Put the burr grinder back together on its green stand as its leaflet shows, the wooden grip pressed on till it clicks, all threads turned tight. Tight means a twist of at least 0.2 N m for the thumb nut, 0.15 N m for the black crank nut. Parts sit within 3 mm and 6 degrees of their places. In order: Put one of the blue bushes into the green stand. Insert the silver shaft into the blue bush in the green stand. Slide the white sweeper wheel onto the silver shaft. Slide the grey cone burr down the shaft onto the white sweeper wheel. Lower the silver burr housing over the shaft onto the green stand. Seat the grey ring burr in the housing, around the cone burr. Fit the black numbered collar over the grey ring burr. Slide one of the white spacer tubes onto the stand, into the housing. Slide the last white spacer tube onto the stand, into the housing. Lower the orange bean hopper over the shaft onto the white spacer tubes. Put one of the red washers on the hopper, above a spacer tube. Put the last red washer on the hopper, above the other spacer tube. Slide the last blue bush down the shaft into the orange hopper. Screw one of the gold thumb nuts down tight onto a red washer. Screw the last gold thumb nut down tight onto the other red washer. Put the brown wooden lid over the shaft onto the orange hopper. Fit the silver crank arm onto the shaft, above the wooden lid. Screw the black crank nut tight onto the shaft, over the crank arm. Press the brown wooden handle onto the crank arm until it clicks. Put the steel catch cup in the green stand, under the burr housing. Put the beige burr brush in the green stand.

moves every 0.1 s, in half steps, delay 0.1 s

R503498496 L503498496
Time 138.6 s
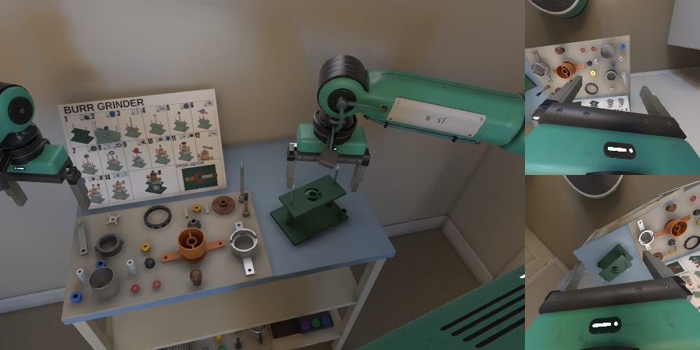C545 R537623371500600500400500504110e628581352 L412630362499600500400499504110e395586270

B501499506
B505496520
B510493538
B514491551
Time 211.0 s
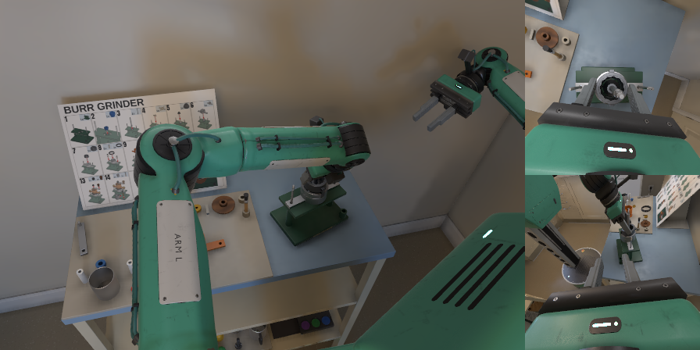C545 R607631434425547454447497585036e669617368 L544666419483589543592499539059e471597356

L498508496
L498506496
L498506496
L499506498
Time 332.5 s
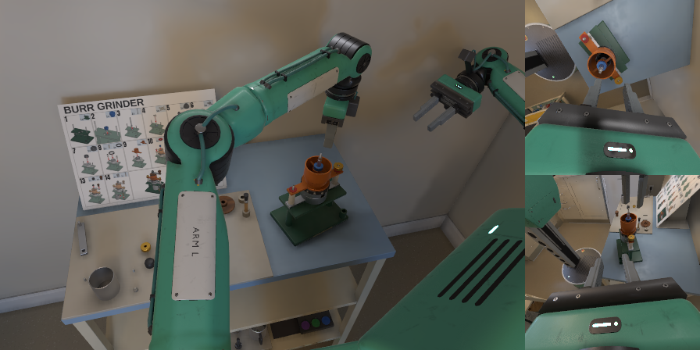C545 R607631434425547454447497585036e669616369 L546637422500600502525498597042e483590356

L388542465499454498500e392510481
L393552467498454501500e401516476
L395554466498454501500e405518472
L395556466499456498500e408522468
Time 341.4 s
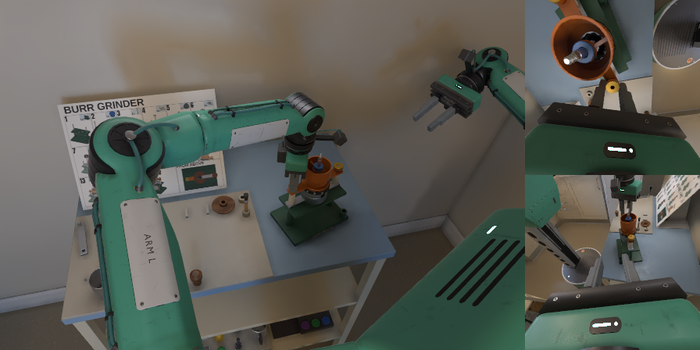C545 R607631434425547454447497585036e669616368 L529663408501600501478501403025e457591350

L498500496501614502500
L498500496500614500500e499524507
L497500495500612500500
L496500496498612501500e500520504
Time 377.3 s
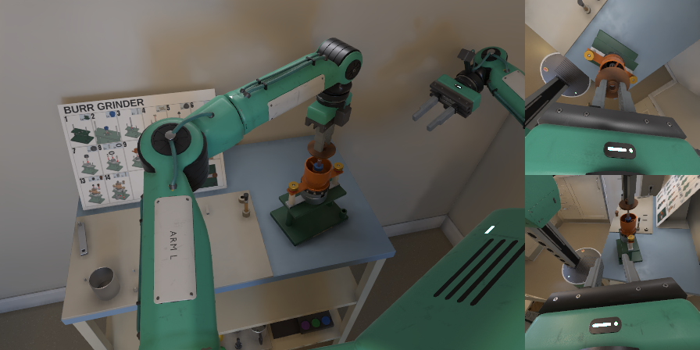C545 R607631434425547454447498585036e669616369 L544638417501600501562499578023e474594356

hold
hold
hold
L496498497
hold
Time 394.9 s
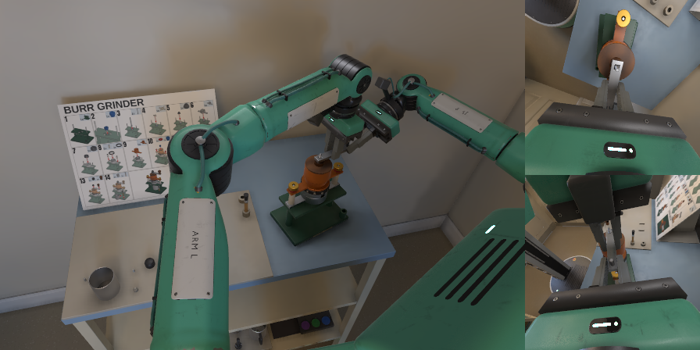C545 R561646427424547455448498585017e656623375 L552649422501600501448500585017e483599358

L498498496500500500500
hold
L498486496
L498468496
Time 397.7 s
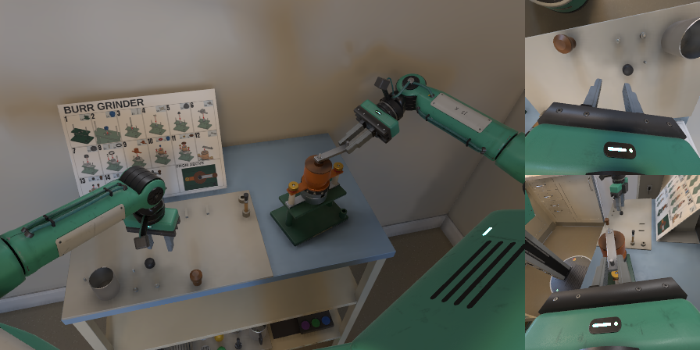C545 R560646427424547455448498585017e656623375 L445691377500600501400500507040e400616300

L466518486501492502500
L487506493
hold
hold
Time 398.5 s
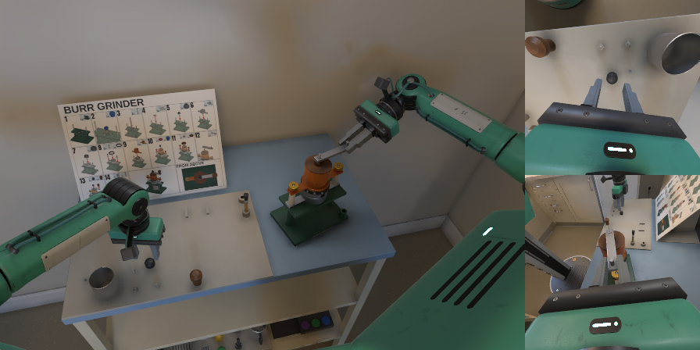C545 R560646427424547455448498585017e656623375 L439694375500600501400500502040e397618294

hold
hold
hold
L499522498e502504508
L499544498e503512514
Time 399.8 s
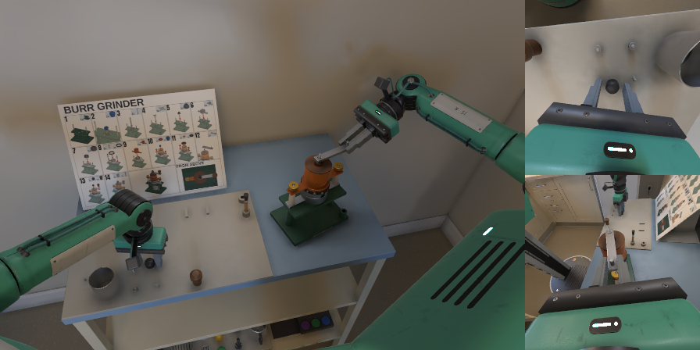C545 R560646427424547455448498585017e656623375 L439704375500600501400500502040e398620296

hold
hold
hold
L510480502500496500500
L523462506500490500500
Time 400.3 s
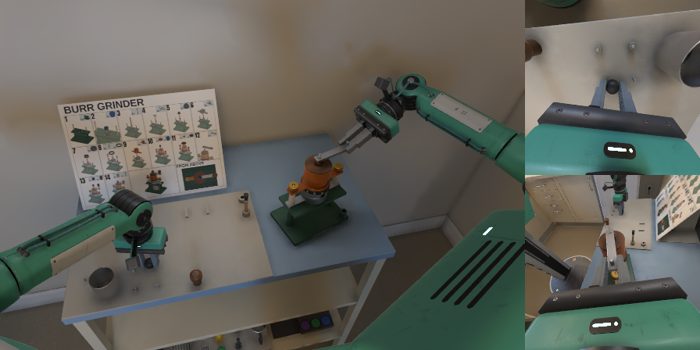C545 R560646427424547455448498585017e656623375 L439704375500600501400500501024e398620296

L551450517500478500500
L576444526500464500500
L593440533500458500500
L601438536500454500500e543472577
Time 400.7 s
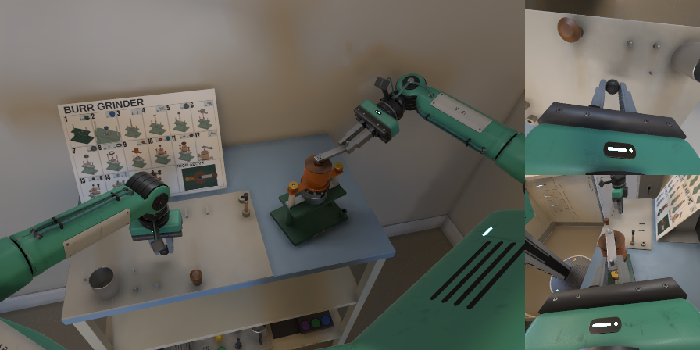C545 R560646427424547455448498585017e656623375 L451693380500600501402500481024e400617302

L604438537500452500500e552466581
L602436538500452500500
L602436538502452499500
L601438536502452499500
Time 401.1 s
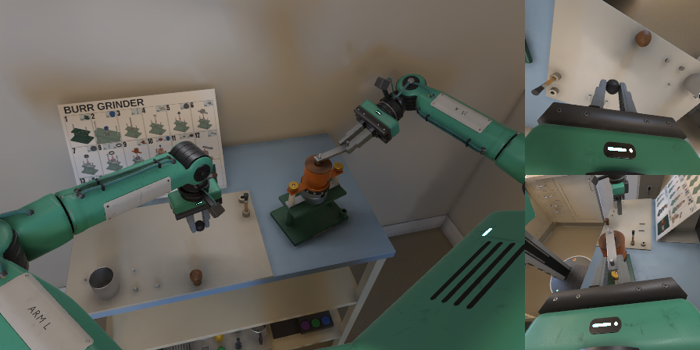C545 R560646427424547455448498585017e656624375 L474679389499600501415500447024e411611319

L601438536500452500500e572470571
L601438536500452500500e580464569
L601436536502452499500e580464560
L604436537502452499500e584468556
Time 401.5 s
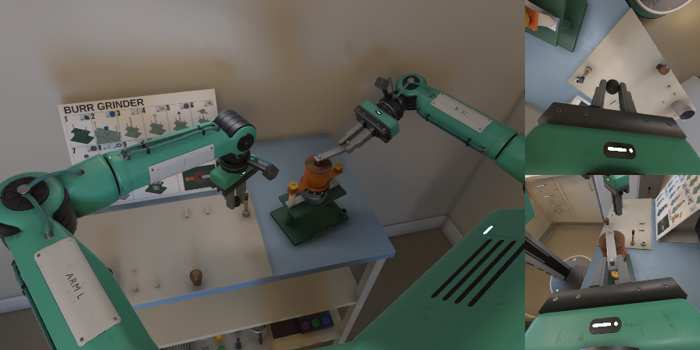C545 R560646427424547455448498585017e656623375 L496666398499600500440500420024e425604334

L602436538502454499500e592468554
L601438536502454499500e596468548
L601438536502452499500e600470543
L601438536502452499500e607470538
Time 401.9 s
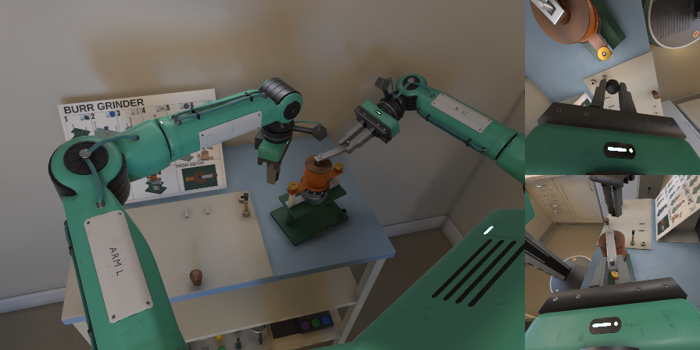C545 R561646427424547455448498585017e656623375 L519652407500600500472500404024e445596346

L599438535502454499500e610472532
L595444533502454499500e609478525
L573470526502464499500e585492517
L547492517502478499500e557502511
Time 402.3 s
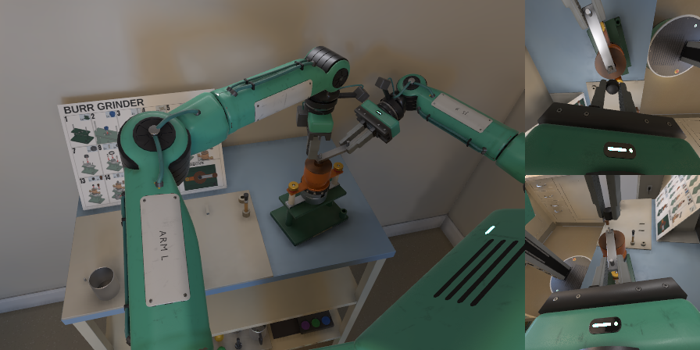C545 R561646427424547455448498585017e656623375 L540640416500600500507500400024e468589353

L519502506502490499500
hold
hold
hold
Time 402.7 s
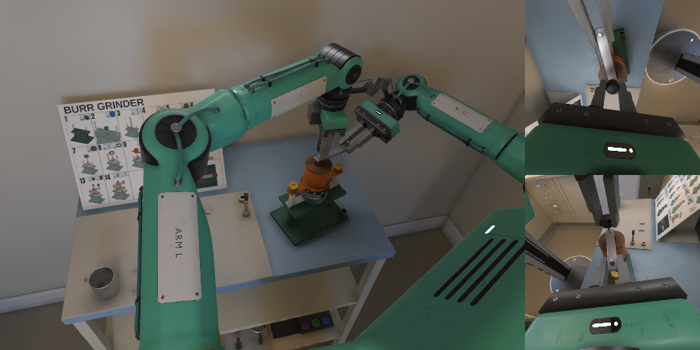C545 R561646427424547455448498585017e656623375 L544641418500600501514501401024e475589354

L499498498
hold
L498500496
L497504495
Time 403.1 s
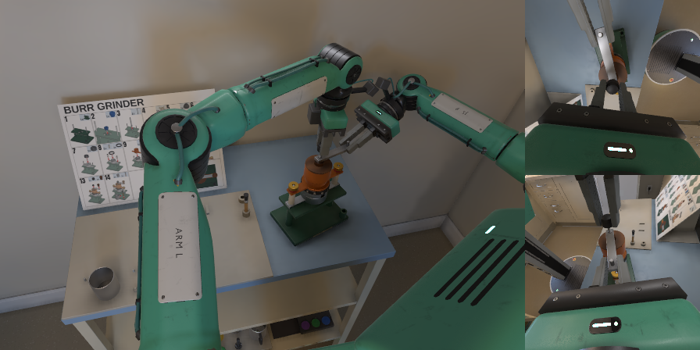C545 R561646427424547455448498585017e656623375 L545641418500600501514501401024e475589354

L498508496
L498510496
L498508496
L496508497
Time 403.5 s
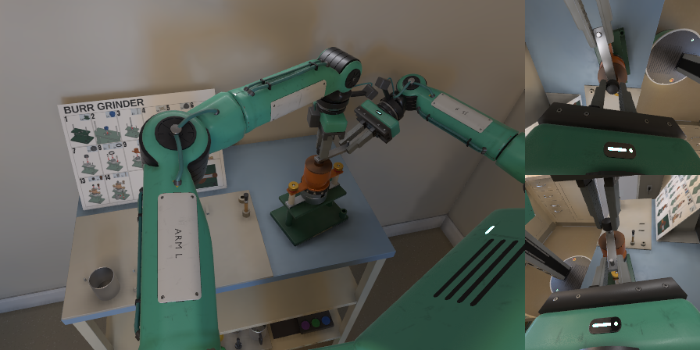C545 R561646427424547455448498585017e656623375 L545643417500600501514501401024e475590355

L499508498
L499510498
L499506498
hold
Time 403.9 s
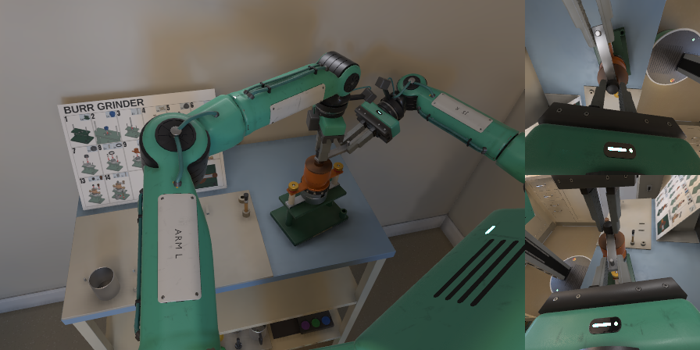C545 R561646427424547455448498585017e656623375 L544645418500600501514501401024e475591355

hold
L498498496502546499500
L498498496500594500500e500516504
L499498498500612500500
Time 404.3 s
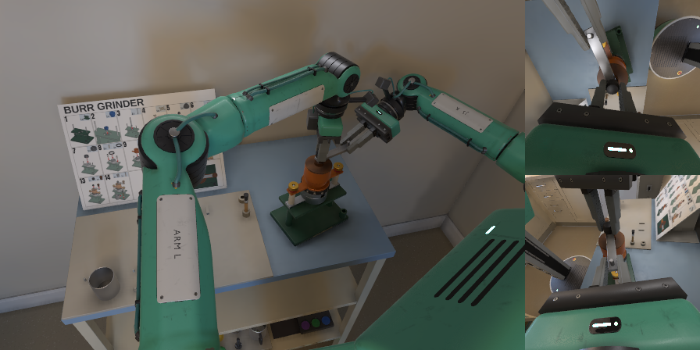C545 R561646427424547455448498585017e656623375 L544645417500600501489501401024e474592355

L499498498500610500500e504516504
L498498496500610500500
L498498496500610500500
L499498498500612500500e504514504
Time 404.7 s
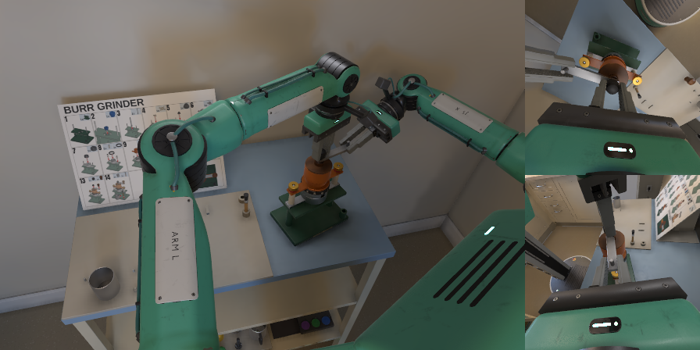C545 R561646427424547455448498585017e656623375 L544645417500600501419501441024e473595356

L499498498500614500500
L498498496501612502500
L498498496501612502500e507512505
L499498498501612502500
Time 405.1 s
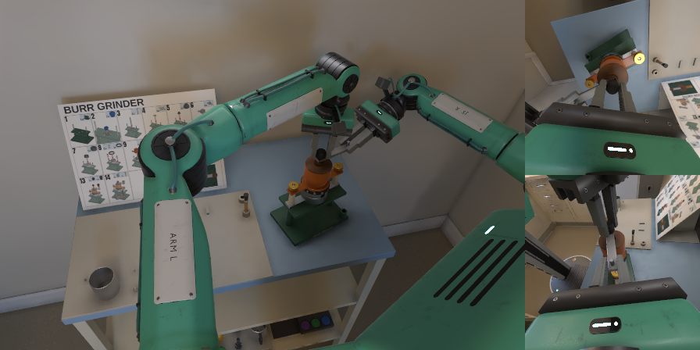C545 R561646427424547455448498585017e656623375 L544645417500600501402500522024e473598356

L499498498501612502500e505508502
L499498498501612502500
L499498498500612500500
L499498498500612500500e506510504
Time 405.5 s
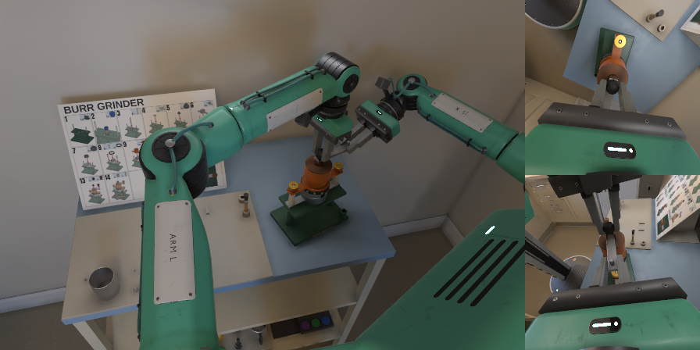C545 R561646427424547455448498585017e656623375 L544645417500600501452500588024e473599357

L499498498501612502500
L498498496503610501500
L498498496502612499500e501508502
L499498498500612500500
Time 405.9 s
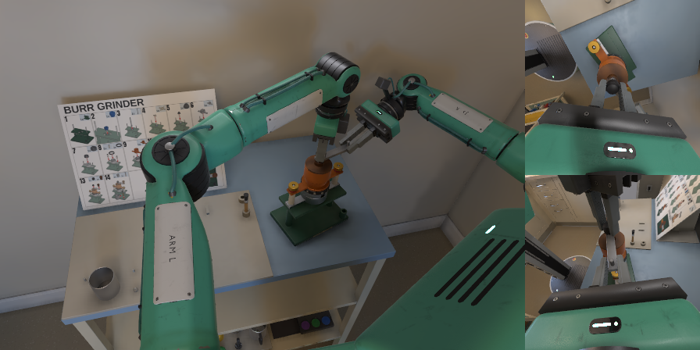C545 R561646427424547455448498585017e656623375 L544645417500600501534499594024e473602357

L499498498500612500500
L501498497502612499500e504508503
L499498498502610499500
L499498498502612499500
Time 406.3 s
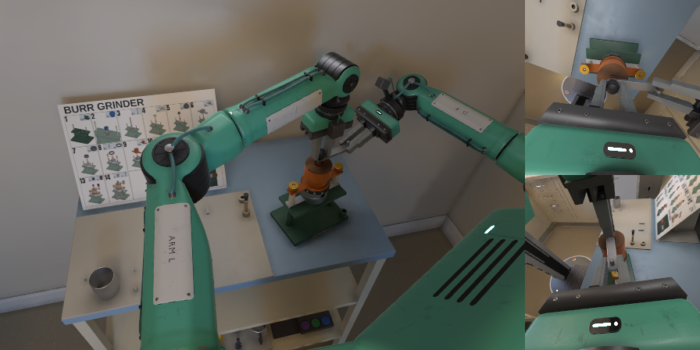C545 R561646427424547455448498585017e657623375 L544645417500600501593500536024e473603358

L501498497500612500500e505506502
L501498497500612500500
L501498497502606499500
L499498498502566499500
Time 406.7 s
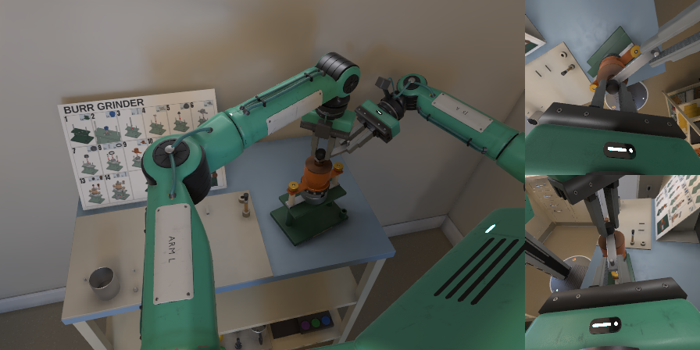C545 R561646427424547455448498586017e657623375 L544645417500600501589501454024e473604358

L499498498499522498510
L501498497499504498508
L500498496502492499500e502496499
L498498496502452499500e502494499
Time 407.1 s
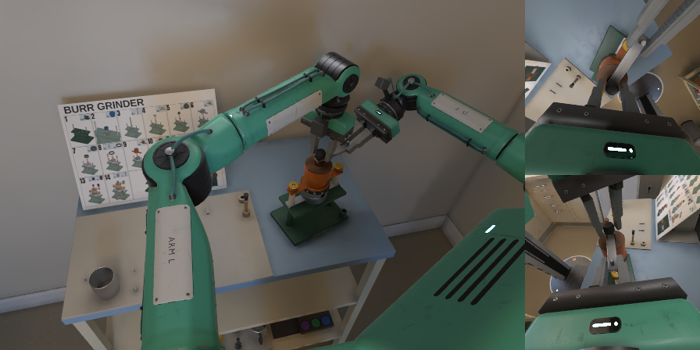C545 R561646427424547455448498585017e656623375 L544645417500600501579500439032e474605358

L496498497500412500500
L496498497500394500500
L498498496502392499500e505496502
L498498496502390499500
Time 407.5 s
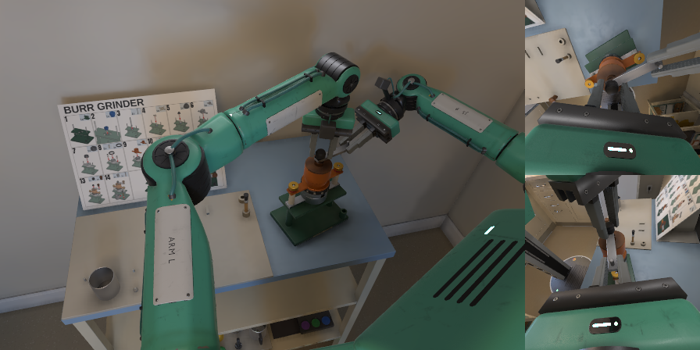C545 R561646427424547455448498585017e656623375 L544645417500600501600500499032e473604358

L498498496499390498500e504496500
L498500496499392498500
L499498498502390499500e507494501
L499498498502392499500
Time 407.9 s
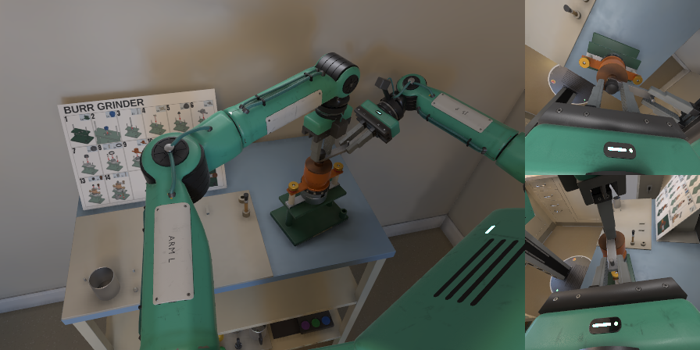C545 R561646427424547455448498585017e656623375 L544646417500600501569499573032e473603357

L498496496500392500500e506494499
L498498496499390498500
L498498496499390498500e504494500
L496498497500392500500
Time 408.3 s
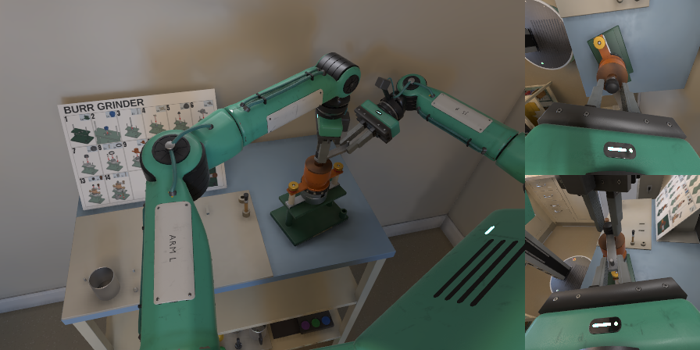C545 R561646427424547455448498585017e656623375 L544646417500600501493499600032e473601357

L496496497500390500500
L498498496502390499500e504496500
L498498496502390499500
L498498496501390497500e504492500
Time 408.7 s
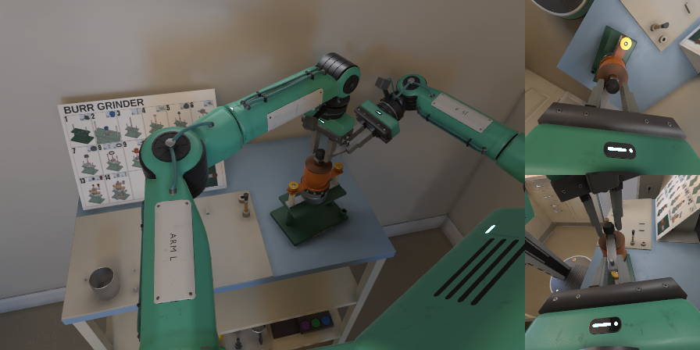C545 R561646427424547455448498585017e656623375 L544645417500600501422499562032e473599357

L498498496499392498500
L498498496499392498500
L499498498500390500500e505494497
L497498499500390500500
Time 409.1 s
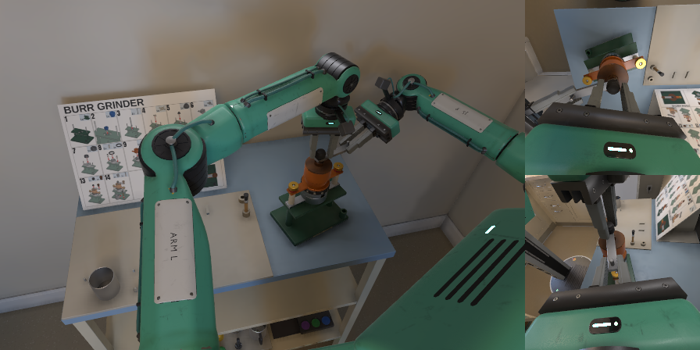C545 R561646427424547455448498585017e656623375 L544646417500600501401500484032e473597356

L498498496502392499500e506488499
L498498496502392499500
L498496496501392497500
L498498496501390497500e507492501
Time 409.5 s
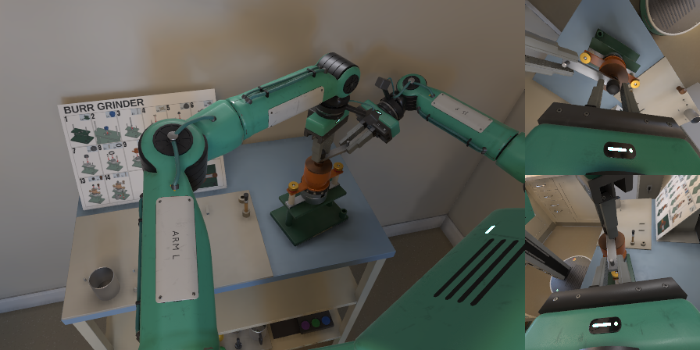C545 R561646427424547455448498585017e656623375 L544645417500600501444501417032e474594356

L498498496500390500500
L498498496500390500500e511488499
L499498498502400499468
L499498498502436499500
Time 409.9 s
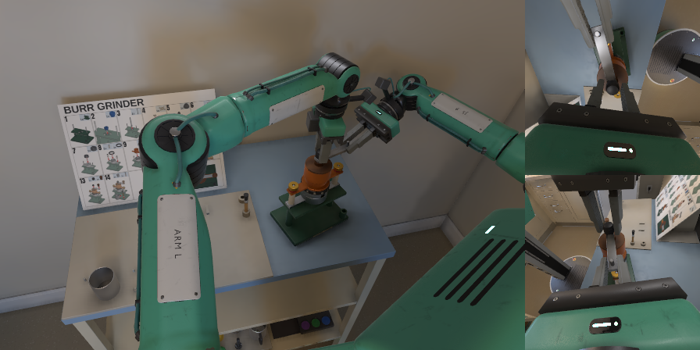C545 R561646427424547455448498585017e656623375 L544646417500600501523501403032e474592355

L498498496
hold
hold
hold
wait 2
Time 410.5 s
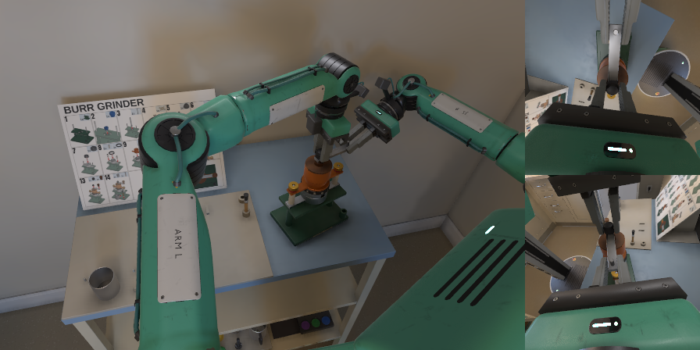C545 R561646427424547455448498585017e656623375 L544646417500600501541501409024e474591355

L496498496
hold
hold
hold
L496498497498544501500e506508504
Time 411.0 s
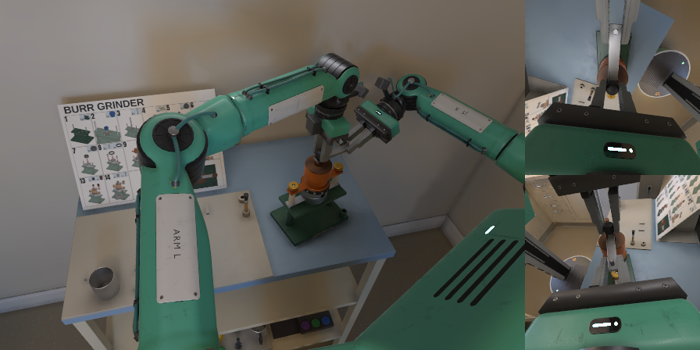C545 R561646427424547455448498585017e656623375 L544645417501600501540501409024e474591355

L496498497498592501500
L496498497501608502500e503516505
L496498497501608502500
L496498497501608502500
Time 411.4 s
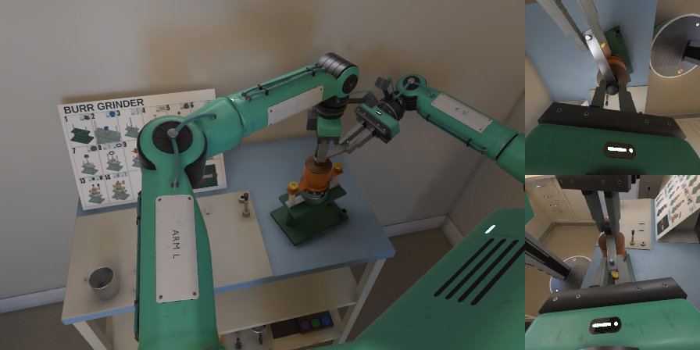C545 R561646427424547455448498586017e657623375 L544646417501600501487501401024e473593355

L496498497500608500500e502514504
L496498497498608501500
L496498497501610502500
L496498497501610502500e504514504
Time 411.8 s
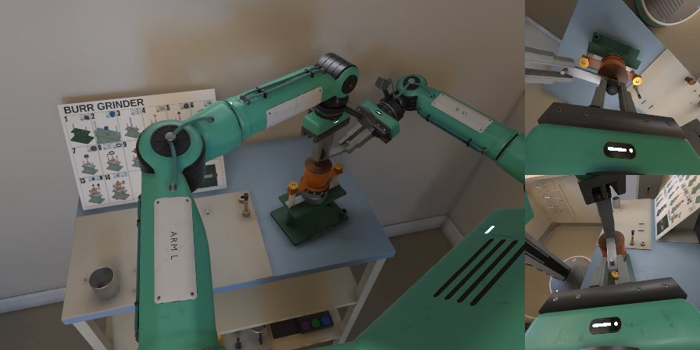C545 R561646427424547455449498586017e657623375 L544646417501600501419501442024e473595356

L496498497501608502500
L496498497501608502500e504514504
L497498499499610503500
L497498499499610503500e508508503
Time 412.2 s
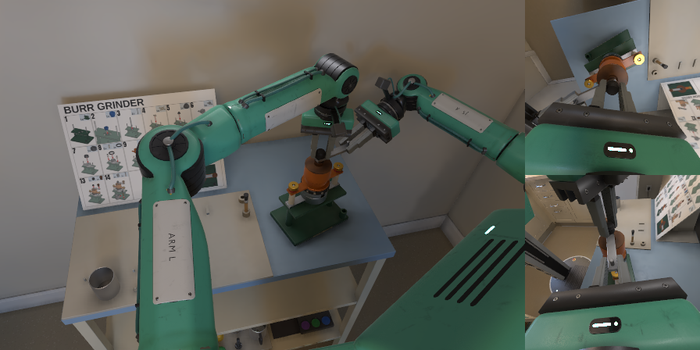C545 R561646427424547455448498586017e657623375 L544646417501600501402500521024e472598356

L498498496501608502500
L498498496501608502500
L498498496501608502500e505508502
L499498498500610500500
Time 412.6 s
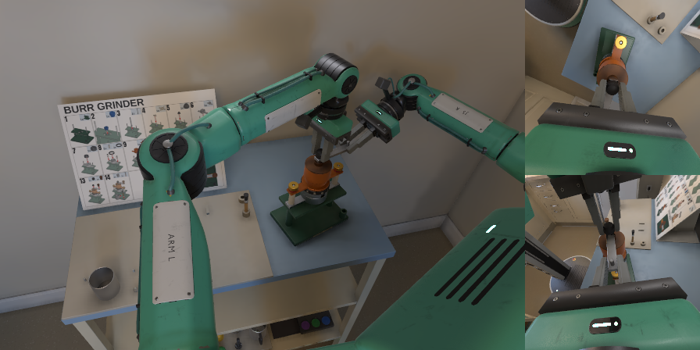C545 R561646427424547455448498585017e657623375 L544646417500600501449499586024e472600357

L499498498500610500500
L499498498501608502500e505508502
L500498496501608502500
L500498496500610500500
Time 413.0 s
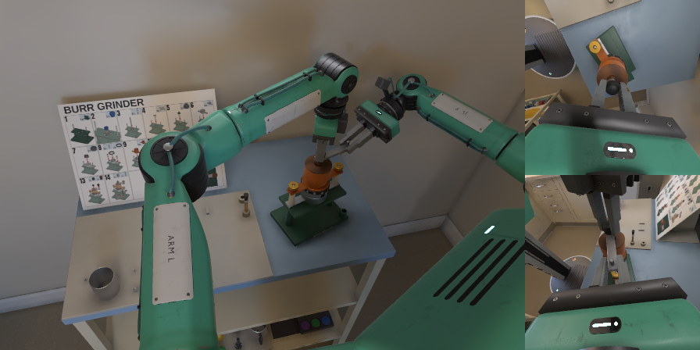C545 R561646427424547455448498585017e656623375 L544646418500600501529499596024e473602357

L498498496500608500500e506508504
L498498496500608500500
L498498496500610500500e506508504
L498498496500608500500
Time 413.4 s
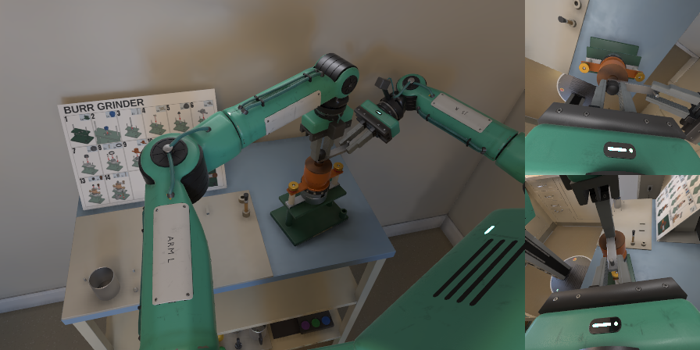C545 R561646427424547454448498585017e656623375 L544646417500600501590499543024e473603357

L498498496500608500500e503506501
L498498496501610502500
L498498496499602503500
L498498496498564501500
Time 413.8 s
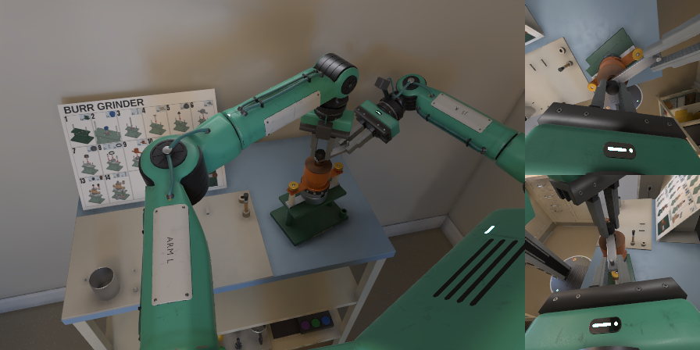C545 R561646427424547455448498585017e656623375 L544646417501600501593500463024e473604358

L496498497500522500510
L496498496500504500508
L497498495500500500500
hold
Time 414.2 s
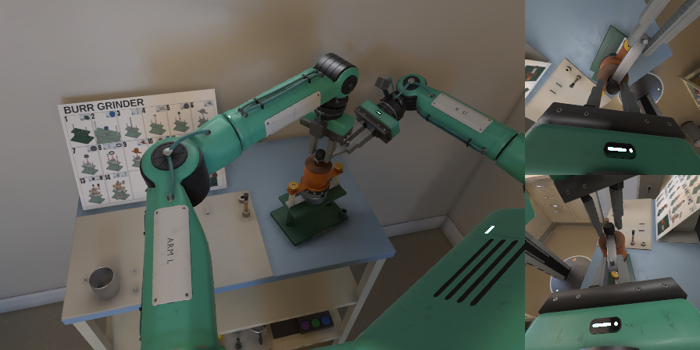C545 R561646427424547455448498585017e656623375 L544646417501600501579500438034e473605358

L499498498500492500500e507496501
L499498498500454500500e504494498
L498498496502412499500
L498498496502394499500
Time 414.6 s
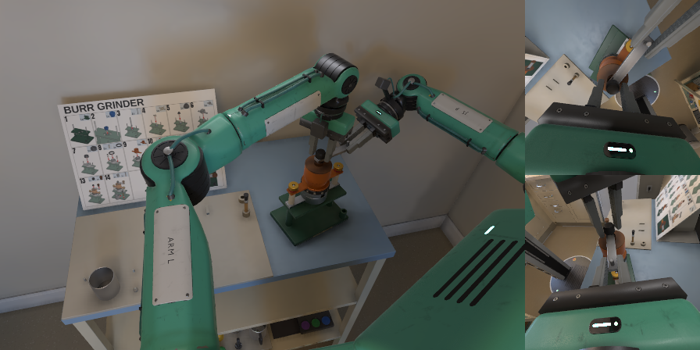C545 R561646427424547455448498585017e656623375 L544646417500600501587500451032e473604358

L496498497500390500500e504498500
L497498499499392498500
L499498498499390498500e504492498
L498498496500390500500
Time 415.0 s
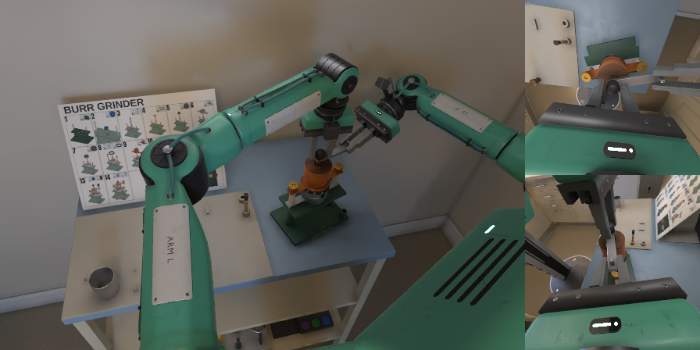C545 R561646427424547455448498585017e656623375 L544646417500600501596499529032e473604358

L498496496502390499500
L498498496502392499500e505498502
L496500497500392500500
L498498496499392498500e507494501
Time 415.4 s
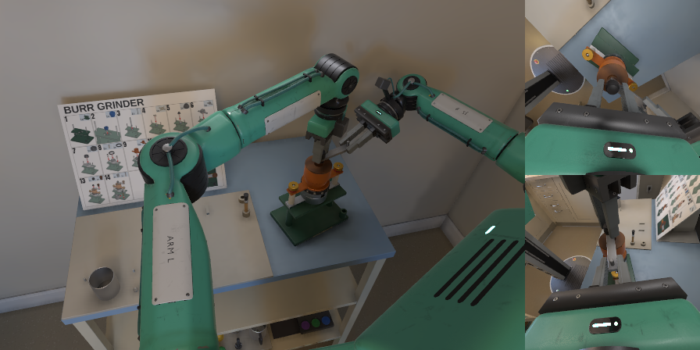C545 R561646427424547455448498585017e656623375 L544646417500600502543498590032e472602357

L498498496499390498500
L498496496500392500500
L498498496500390500500e506492499
L499498498502392499500
